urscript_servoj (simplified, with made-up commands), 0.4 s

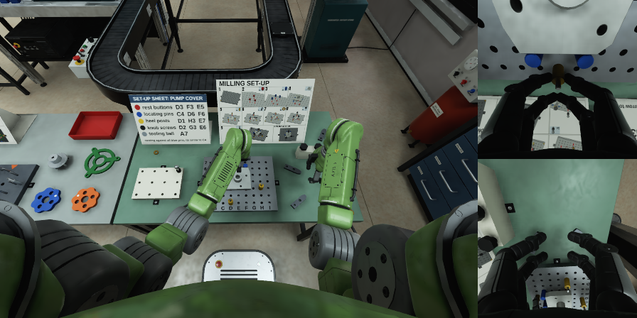R joints 16 -29 75 58 133 131 -61, 436 -297 121, 0 0 -100, -100 4 0, 33, tips 18 -24 147, 18 24 147, -18 25 146, -18 -25 146. L joints -27 6 23 71 141 98 87, 557 1 54, 34 0 -94, -1 100 0, 15, tips 18 16 146, 18 -14 146, -18 -5 146, -18 6 146. Torso joints 837. Base. Head 0 60. Camera 100 -1 817, 50 0 -87, 0 -100 0
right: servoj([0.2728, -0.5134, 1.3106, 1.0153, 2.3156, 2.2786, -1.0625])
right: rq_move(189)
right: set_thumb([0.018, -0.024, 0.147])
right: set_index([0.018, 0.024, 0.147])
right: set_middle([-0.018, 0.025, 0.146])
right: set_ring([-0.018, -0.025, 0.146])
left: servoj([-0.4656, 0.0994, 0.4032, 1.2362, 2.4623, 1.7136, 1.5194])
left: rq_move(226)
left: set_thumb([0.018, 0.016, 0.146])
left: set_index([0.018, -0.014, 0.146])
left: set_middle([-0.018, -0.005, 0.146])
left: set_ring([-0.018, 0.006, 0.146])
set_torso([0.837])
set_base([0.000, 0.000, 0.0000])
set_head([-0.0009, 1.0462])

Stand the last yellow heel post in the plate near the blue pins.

right: rq_move(195)
right: set_thumb([0.018, -0.023, 0.147])
right: set_index([0.018, 0.023, 0.147])
right: set_middle([-0.018, 0.023, 0.146])
right: set_ring([-0.018, -0.023, 0.146])
left: servoj([-0.4664, 0.1011, 0.4016, 1.2342, 2.4594, 1.7140, 1.5273])
left: rq_move(216)
left: set_thumb([0.018, 0.019, 0.146])
left: set_index([0.018, -0.017, 0.147])
left: set_middle([-0.018, -0.009, 0.146])
left: set_ring([-0.018, 0.009, 0.146])
set_base([0.000, 0.000, -0.0001])
set_head([-0.0009, 1.0446])
